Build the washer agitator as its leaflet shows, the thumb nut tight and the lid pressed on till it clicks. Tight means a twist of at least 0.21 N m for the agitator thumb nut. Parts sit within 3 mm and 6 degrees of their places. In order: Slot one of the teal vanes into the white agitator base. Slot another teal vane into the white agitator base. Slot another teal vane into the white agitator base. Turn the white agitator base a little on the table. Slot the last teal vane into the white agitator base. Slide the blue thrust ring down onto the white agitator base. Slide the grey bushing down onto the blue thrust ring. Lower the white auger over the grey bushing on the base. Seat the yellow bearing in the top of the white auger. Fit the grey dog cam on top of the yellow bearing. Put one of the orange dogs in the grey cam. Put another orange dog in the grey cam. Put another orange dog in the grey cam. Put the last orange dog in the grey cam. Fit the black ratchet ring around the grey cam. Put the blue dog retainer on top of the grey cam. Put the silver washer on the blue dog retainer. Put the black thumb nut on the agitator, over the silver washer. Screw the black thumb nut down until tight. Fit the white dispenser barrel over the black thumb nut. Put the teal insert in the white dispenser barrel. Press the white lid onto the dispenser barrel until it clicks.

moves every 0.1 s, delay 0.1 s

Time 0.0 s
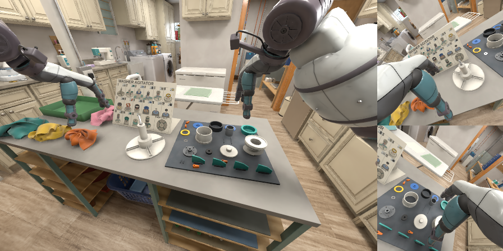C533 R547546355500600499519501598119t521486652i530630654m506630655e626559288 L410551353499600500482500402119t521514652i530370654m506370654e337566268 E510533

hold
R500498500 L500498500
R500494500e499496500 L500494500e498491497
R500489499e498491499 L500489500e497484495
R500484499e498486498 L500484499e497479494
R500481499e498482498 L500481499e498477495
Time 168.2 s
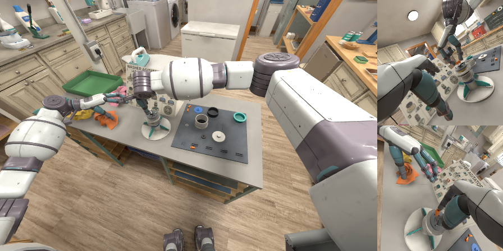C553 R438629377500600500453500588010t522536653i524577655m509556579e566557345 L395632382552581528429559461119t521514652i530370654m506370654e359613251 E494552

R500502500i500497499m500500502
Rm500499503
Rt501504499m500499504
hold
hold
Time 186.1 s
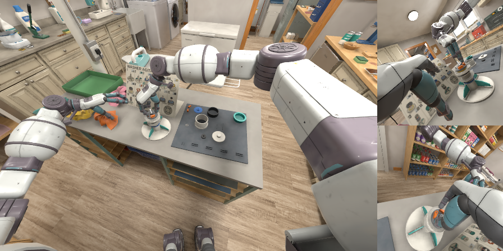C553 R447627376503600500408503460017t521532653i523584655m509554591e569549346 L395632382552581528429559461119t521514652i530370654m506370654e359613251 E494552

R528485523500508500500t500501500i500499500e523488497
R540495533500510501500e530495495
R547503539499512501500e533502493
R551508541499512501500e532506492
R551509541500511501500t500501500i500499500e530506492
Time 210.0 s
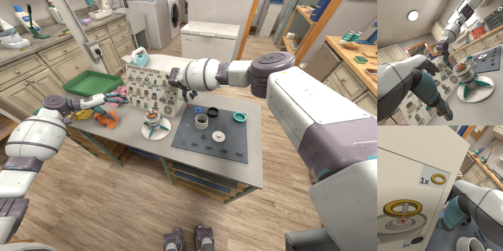C553 R501653430500600500577500564021t521529653i523587655m509554593e566557345 L395633382552581528429559461119t521514652i530370654m506370654e359613251 E494552

hold
hold
hold
hold
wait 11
R500500500500497500500
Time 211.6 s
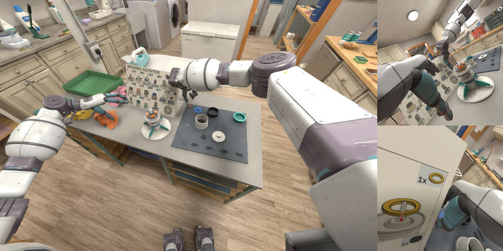C553 R501653429500600500577500564021t521529653i523587655m509554593e566557345 L395633382552581528429559461119t521514652i530370654m506370654e359613251 E494552

R500500499500493500500i500499499
R501498500500487500500
R501497500500480500500t500501500i500499500e521490498
R500496501500473500500t500503500i500497500m500500499
R501496500500469501500t500501500i499501500m499500500
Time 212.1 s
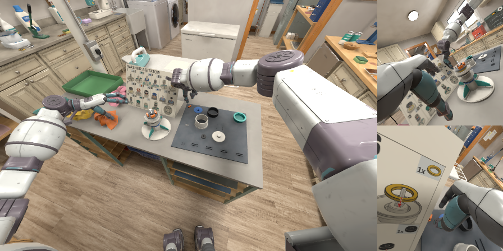C553 R502652429501600500560500580020t521530653i523586655m509554593e574554344 L395633382552581528429559461119t521514652i530370654m506370654e359613251 E494552

R501497500500467501500i499500500e534490494
R501496500500466501500t500504500i500497500m500500499
R500495501500466501500t500501500i500500501m501500500e529490493
R501497500500466501500t500499500e527491492
R500496501500466502500t500503499i500496499m500501500
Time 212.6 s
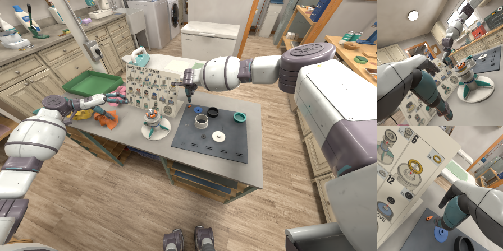C553 R502650429502600500504500600016t521533653i523585655m509554592e589549341 L395632382552581528429559461119t521514652i530370654m506370654e359613251 E494552

R500496501500466502500t500501500i500497499m499500501e519492494
R501498500500469502500i500496499m499500500e512491497
R501500500499471501500t500503499i500495499m500500498e505488499
R500502501499475501500t500501500i500500501m500501500
R499505502500480501500t500502500i500499500m501500500e500503500
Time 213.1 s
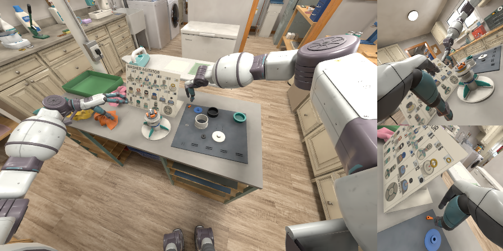C553 R502649429501600500449501586011t522535652i523579654m508554591e594544340 L395632382552581528429559461119t521514652i530370654m506370654e359613251 E494552

R500509501500487501500t500498501i500502501m500500502e500507500
R501509500500494501500t500500501i500499499m500500501e499507500
R500506500i500501500
R500502501
hold
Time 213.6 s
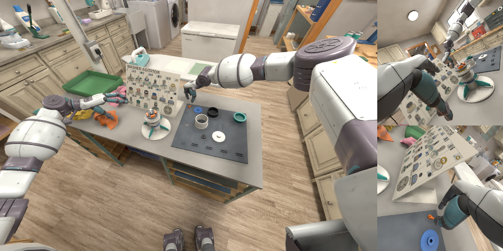C553 R502653430500600500436500577012t521535654i523581654m509554593e593547340 L395632382552581528429559461119t521514652i530370654m506370654e359613251 E494552

hold
hold
hold
R500501499
R500505500
R500512501500499500500
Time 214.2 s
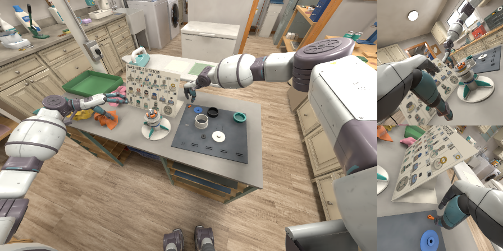C553 R502653430500600500436500577012t521535654i523581655m509555593e593547340 L395633382552581528429559461119t521514652i530370654m506370654e359613251 E494552

R500521501500498500500
R500527501500498500500
R500527502e492517501
R499524501e492513501
R499517500e494510500
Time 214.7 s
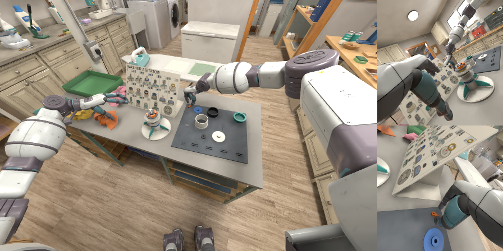C553 R502665430500600500434500575012t521535654i523581655m509555593e590556340 L395633381552581528429559461119t521514652i530370654m506370654e359613250 E494552

R500511499e497507500
R501504500e499502500
Re499501500
hold
Rt500503500
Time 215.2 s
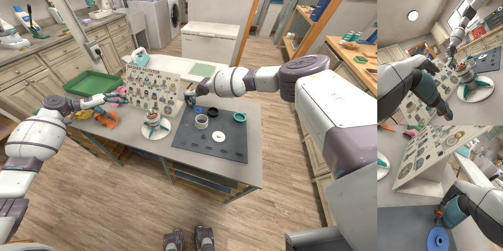C553 R502669430500600500434500575012t521535654i523581655m509555593e589558340 L395633382552581528429559461119t521514652i530370654m506370654e359613251 E494552

Rt500506500i500496501
Rt500506500
Rt500506500i501495500
Rt500505500i501494500
Rt500505500i501493500
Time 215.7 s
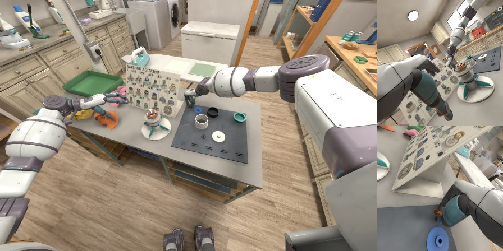C553 R502669430500600500434500575003t522542654i524577655m509555593e589558340 L395633382552581528429559461119t521514652i530370654m506370654e359613251 E494552

Rt500505500
Rt500505500i501493500
Rt500502499i501496499
Rt500505498i501493498m500500498
Rt500509496i501490496m500499496
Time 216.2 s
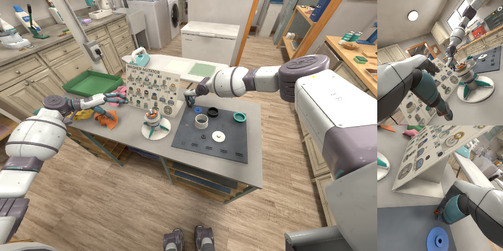C553 R502669430500600500434500575000t522545654i525571656m509555593e589558340 L395633382552581528429559461119t521514652i530370654m506370654e359613251 E494552

Rt501511496
Rt502511497i502489497m500500496
Rm500500496
Rm500500496
Ri501489496m500500496
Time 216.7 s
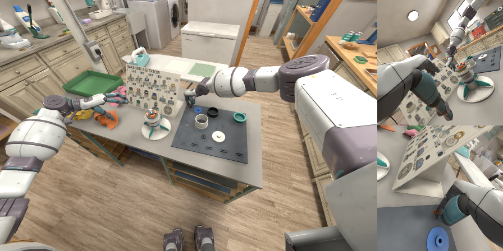C553 R502669430500600500434500575000t521546653i525570656m509554587e589558340 L395633382552581528429559461119t521514652i530370654m506370654e359613251 E494552

hold
Rm500500496
R500498500
R499494500m500500496
R499489496
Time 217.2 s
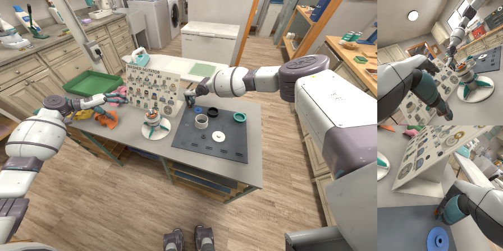C553 R502669430500600500434500575000t521546653i524570655m509554581e589557340 L395633382552581528429559461119t521514652i530370654m506370654e359613251 E494552

R499486489m500501498
R499485477500501500500
R497487467e519481496
R496495464500501500500e518489495
R497504466499501500500e516500494
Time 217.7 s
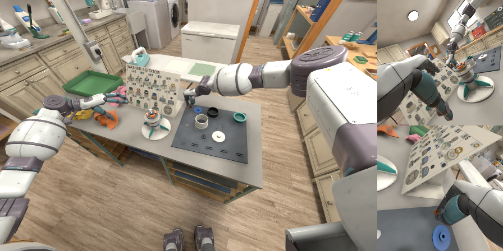C553 R501662420500600501435500576000t521546653i524570655m509555579e597550338 L395633382552581528429559461119t521514652i530370654m506370654e359613251 E494552

R498511476e510508495
R499514487e504510497
R500514494e500508499
R500509499e499505500
R500505501e498503500
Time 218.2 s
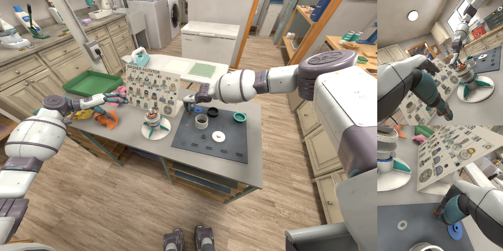C553 R500668410500600500436500577000t521546653i524570655m509555579e600554336 L395633381552581528429559461119t521514652i530370654m506370654e359613250 E494552

R500505500e498503500
Re499502500
R500503499
hold
hold
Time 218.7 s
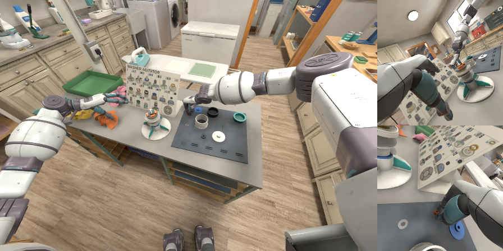C553 R500669410500600500436500577000t521546653i524570655m509555579e599555337 L395633382552581528429559461119t521514652i530370654m506370654e359613251 E494552

Rt502505499i501495499
R500500500t500501500i500499500
Rt500499500i500501500
hold
Rt500499500i500501500
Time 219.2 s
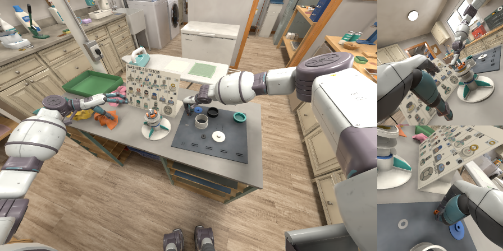C553 R500669410500600500436500577000t521544654i524571656m509555579e599555337 L395633382552581528429559461119t521514652i530370654m506370654e359613251 E494552

Ri500501500
Rt500495499i499506499m500500501
Rt501491499i499510499m500497504
Rt500489499i498513499m500499509
Rm500499507
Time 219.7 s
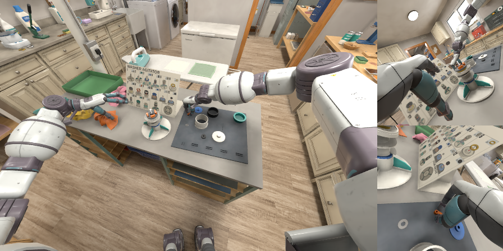C553 R500669410500600500436500577010t521536653i523580655m509553583e599555337 L395633382552581528429559461119t521514652i530370654m506370654e359613251 E494552

Rt500496500i499504500
Rm500500503
Rm500500503
hold
Rm500500503
hold
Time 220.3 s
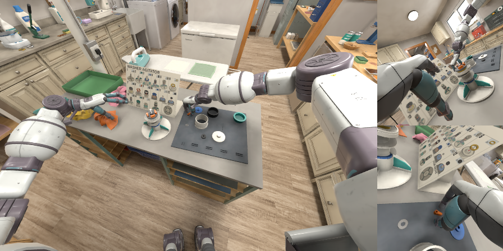C553 R500669410500600500436500577016t521532653i523584655m509553591e599555337 L395633382552581528429559461119t521514652i530370654m506370654e359613251 E494552

Rm500501502
Rm500501502
R500498500
R500495500
R500489500500501500500
R500482500500502500500
R500476500500506500500e507489498
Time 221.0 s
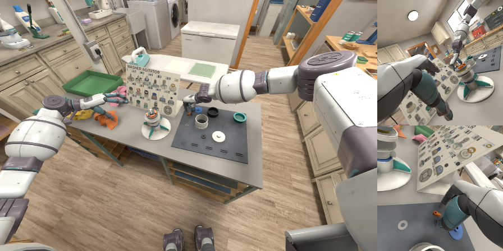C553 R500665410500600500437500577017t521532653i523584655m509554593e601553336 L395633382552581528429559461119t521514652i530370654m506370654e359613251 E494552

R500474500500513500500e508492497
R499478499500521500500t500499500i500501500e506500497
R499483499500527500500e502507499
R500487500500531500500e496508501
R500489500500532499500e489507504
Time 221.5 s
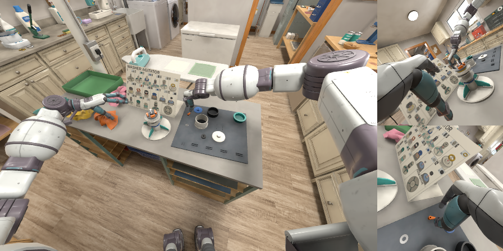C553 R500654410499600499471500596018t521531653i523585655m509554593e603553335 L395633381552581528429559461119t521514652i530370654m506370654e359613251 E494552

R499488500500532499500t501499500e484504506
R499490499500532499500e480504508
R499490499500532499500t500499500i500501500e477504509
R499490499500532498500e474503510
R499490499500532498500t500499500e471503510
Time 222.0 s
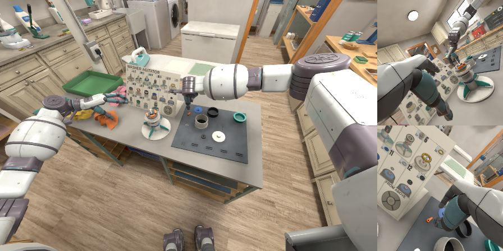C553 R500648410499600500529500596019t521530653i523586655m509554593e594555339 L395632382552581528429559461119t521514652i530370654m506370654e359613251 E494552

R499491499500532499500e470504509
R499494500500531499500i500501500e470505508
R499502499499527498500e471509507
R499511499499521498500
R499517500499515499500
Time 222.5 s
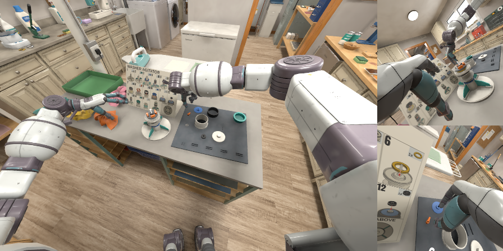C553 R500647409499600500572500570020t522530653i523587655m509554593e581559342 L395633381552581528429559461119t521514652i530370654m506370654e359613250 E494552

R500517500500508499500
R500514499500503499500
R501508500
hold
hold
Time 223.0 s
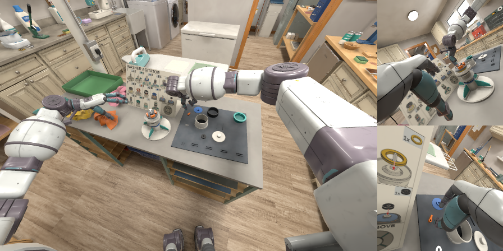C553 R500653410500600500577500564020t522530653i523587655m509554593e577563342 L395632381552581528429559461119t521514652i530370654m506370654e359613251 E494552

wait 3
R500505499500498500500
R500512499500496500500e501502499
R500522499500493500500e502506498
R500527499500492500500e502510497
R500529498500494501500e500513497
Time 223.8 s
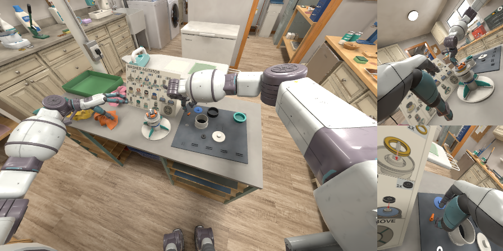C553 R500659409501600500572500569020t522530653i523587655m509554593e577566342 L395632382552581528429559461119t521514652i530370654m506370654e359613251 E494552

R500524500
R500517500
R500513499500500500500
hold
R500501500
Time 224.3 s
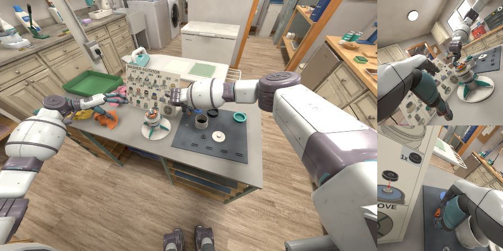C553 R500669409500600500569500572020t522530653i523587655m509554593e576571341 L395633382552581528429559461119t521514652i530370654m506370654e359613251 E494552

Rt500501500i500499500
Rt500504500i500496500
hold
Rt500504500i500495500
Rt500503500i501495500
Rt500503500
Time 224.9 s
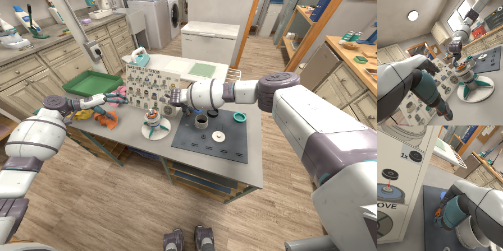C553 R500669409500600500569500572014t522534653i523583655m509554593e576571341 L395633382552581528429559461119t521514652i530370654m506370654e359613251 E494552

Ri501495500
Rt500499500i500499500
Rt500502500i500496499m500500499
Rt500506499i500494498m500500496
Rt501509498i501492498
Rm500500496
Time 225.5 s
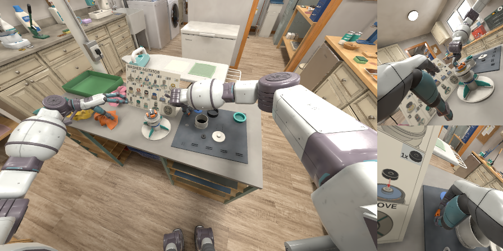C553 R500669409500600500569500572010t522535653i523579654m509554591e576571341 L395633382552581528429559461119t521514652i530370654m506370654e359613251 E494552

Rt500509498i501492498m500500496
Rt500505499i501494499m500500496
Rt500503499i500497499m500500496
Rm500500496
R500497500m500501498
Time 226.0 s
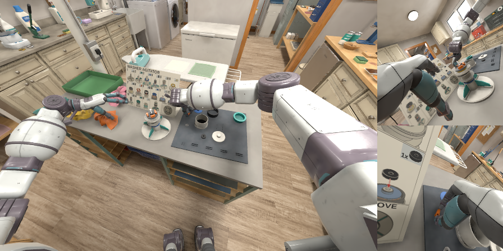C553 R500669409500600500569500572010t522536653i523579655m509554585e576571341 L395633382552581528429559461119t521514652i530370654m506370654e359613251 E494552

R499492500500499500500
R497484498500495500500
R493479496500490500500e509484502
R488475493500482500500e512479502
R482475490500475500500e515478501
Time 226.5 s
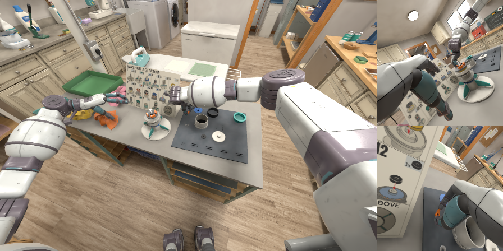C553 R498662408500600500561500579011t522536653i523579654m509555583e580564341 L395633382552581528429559461119t521514652i530370654m506370654e359613251 E494552

R478475488500470500500e516479500
R477478487500468500500t500505499i501495499e516480499
R476478488499467501500i501494499m500500499e516480499
R475479489499466501500t500507499i501493499m500500497e515481499
R475480489500466501500i501492498e512482498
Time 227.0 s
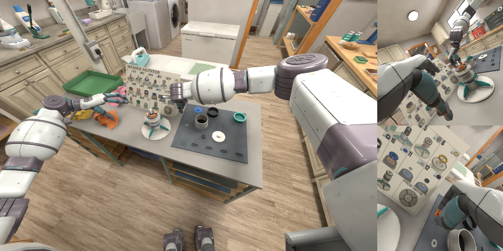C553 R486650402501600500510500599011t522536653i524579655m509555583e587553341 L395632382552581528429559461119t521514652i530370654m506370654e359613251 E494552

R474480489500466501500t501508498i501492498m500501497e509482498
R473479491500467501500i501492498e506481499
R474484491499467501500t501509498i501492498e502483501
R473483493499466501500e498481502
R473482495499466501500e493478503
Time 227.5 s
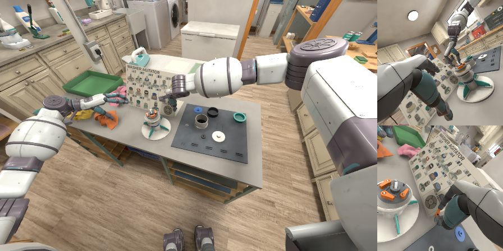C553 R472640396501600501451500587010t522536653i523578655m509556579e589543342 L395633382552581528429559461119t521514652i530370654m506370654e359613251 E494552

R473483494499467501500e487478504
R474485493499468501500e482476505
R476486494499470501500e482481504
R479487496499473501500e487499503
R480488496499473501500e494527502
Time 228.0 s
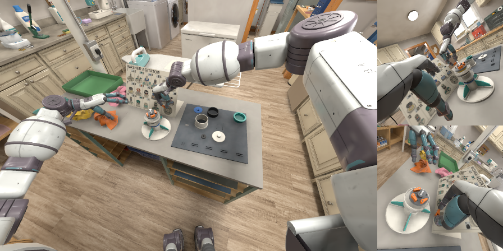C553 R459632393501600501411501546010t522536653i523578655m509556579e581534344 L395632382552581528429559461119t521514652i530370654m506370654e359613251 E494552

R481489494499472501500e495545501
R481490493499470501500
R479487492499468500500
R478489491499468500500
R478494491499469500500
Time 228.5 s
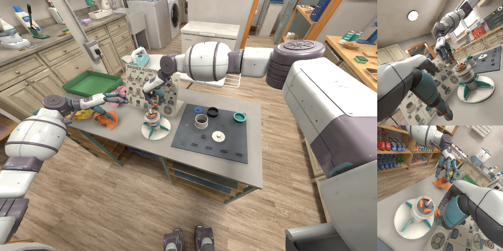C553 R448626389500600501400500494010t522536653i523578655m509556579e571552345 L395633382552581528429559461119t521514652i530370654m506370654e359613251 E494552

R481499492499472500500e462514503
R486506494500478500500e468510502
R491510496500485500500
R496513497
R499509499500498499500
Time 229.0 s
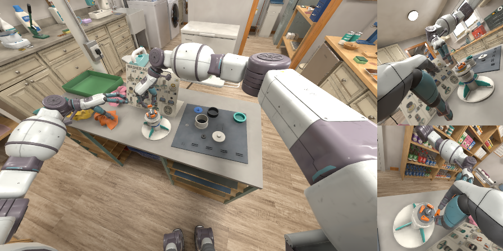C553 R441628386499600500411499455010t522536653i523578655m509556579e558559345 L395633382552581528429559461119t521514652i530370654m506370654e359613251 E494552

Rt501506499i501494499
R500502500t500503499i500497499m500499501
Rm500499503
hold
Rm500500503
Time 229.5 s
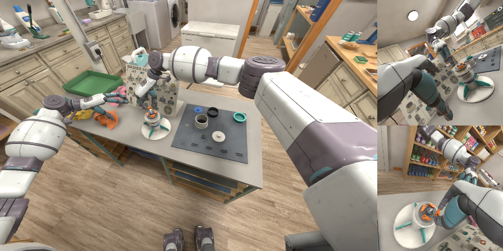C553 R441630386500600500411500455011t522536653i523579655m509555581e558559345 L395633382552581528429559461119t521514652i530370654m506370654e359613251 E494552

hold
hold
R498504500499497498500
R497507500499495497500
R497507499t500505499i500495499
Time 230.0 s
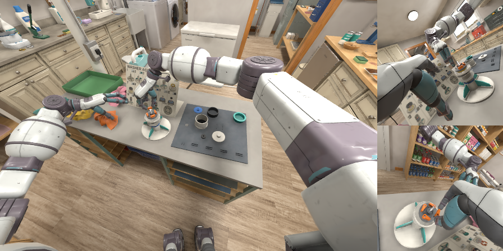C553 R440631386502600499413501451011t522536653i523579655m509555583e554560346 L395633382552581528429559461119t521514652i530370654m506370654e359613251 E494552

Rt500504500i500496500
hold
Ri501496499
hold
hold
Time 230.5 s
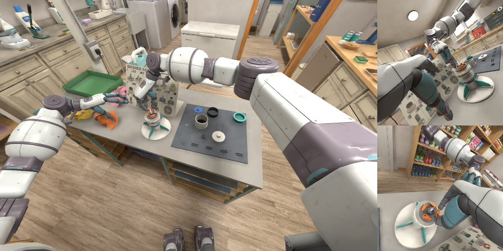C553 R440632386503600499413502451011t522536653i524579655m509555583e554560346 L395632382552581528429559461119t521514652i530370654m506370654e359613251 E494552

hold
hold
R499501501500500499500
R499502501
R498504500
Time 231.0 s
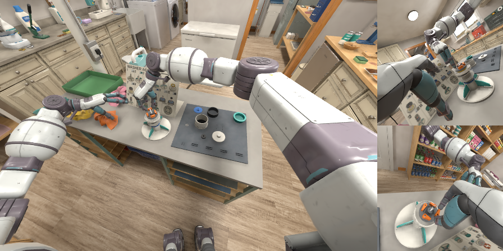C553 R440632386503600499413503451011t522536653i524579655m509555583e553560345 L395633382552581528429559461119t521514652i530370654m506370654e359613251 E494552

R499505500
R500504500
hold
hold
hold
R500502500
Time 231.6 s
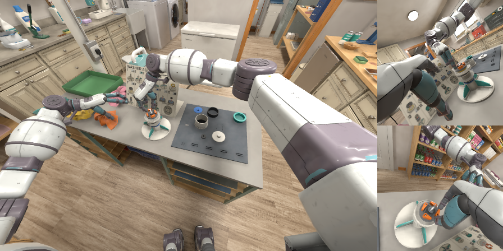C553 R439634386504600499413503451011t522536653i524579655m509555583e552561345 L395633382552581528429559461119t521514652i530370654m506370654e359613251 E494552

R500504500
R500504500
R501503500
hold
hold
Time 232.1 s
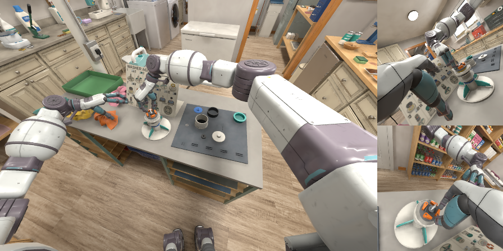C553 R440635386504600499413503451011t522536653i524579655m509555583e553562345 L395633382552581528429559461119t521514652i530370654m506370654e359613251 E494552

hold
Rt501505499m500499501
hold
hold
Rt500502500i500498500
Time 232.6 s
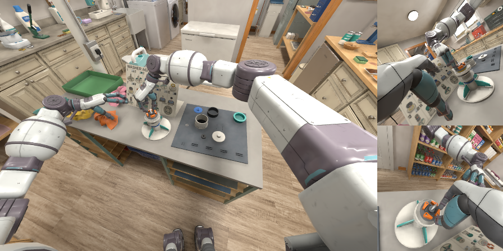C553 R440635386504600499413503451010t522536653i524579655m509554584e553562345 L395633382552581528429559461119t521514652i530370654m506370654e359613251 E494552

Rt499500500i500499500m500501499
Rt500499500i500501500
Rt500499500
Rt500499500i500501500
Rt500499500i500501500
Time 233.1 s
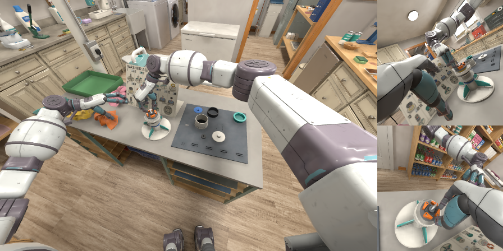C553 R440635386504600499413503451013t522534654i524580655m509555583e553562345 L395633382552581528429559461119t521514652i530370654m506370654e359613251 E494552

Rt500497500i500503500
Rm500500501
Ri499503500m500499505
Rm500499507
Rm499500507
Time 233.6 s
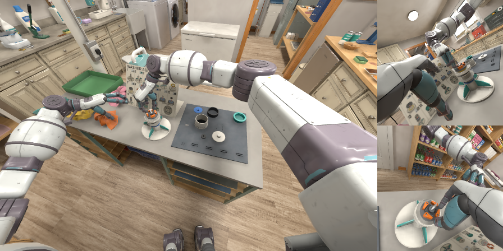C553 R440635386504600499413503451017t521532654i523584655m509554587e553562345 L395633382552581528429559461119t521514652i530370654m506370654e359613251 E494552

Rm499499504
Rm500500503
Rm500500502
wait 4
R500497500
R500493500
